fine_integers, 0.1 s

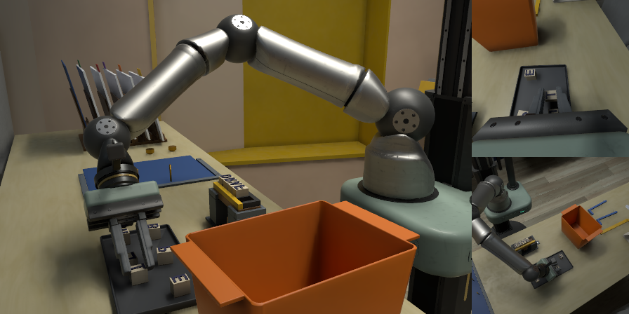R 620 101 33, -4 72 -69, 100 5 0, 23. Camera 703 679 360, -37 -88 -28, -92 39 -2
61961,10076,3346,-16941,-17805,-7274,2280

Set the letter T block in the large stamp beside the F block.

61960,10077,4047,-16947,-17804,-7269,1464
